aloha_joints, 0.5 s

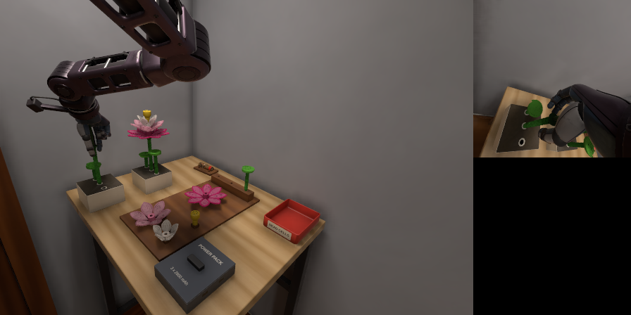R joints 63 24 -100 105 27 -70 76, 445 16 157, -6 -9 -99, 94 33 -9, 34, tips 13 16 104, 20 64 104, 5 60 105, -8 35 51, -18 33 47. Torso joints 824. Base. Camera -127 -368 402, 92 0 -38, 3 -100 7
[1.095, 0.411, -1.752, 1.827, 0.468, -1.229, 1.321, 0.42, 0.013, 0.016, 0.104, 0.020, 0.064, 0.104, 0.005, 0.060, 0.105, -0.008, 0.035, 0.051, -0.018, 0.033, 0.047, 0.824, 0.000, 0.000, 0.000]

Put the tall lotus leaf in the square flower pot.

[1.159, 0.419, -1.746, 1.887, 0.529, -1.273, 1.328, 0.38, 0.012, 0.017, 0.104, 0.020, 0.061, 0.105, 0.005, 0.060, 0.105, -0.008, 0.034, 0.054, -0.018, 0.033, 0.048, 0.824, 0.000, 0.000, 0.000]
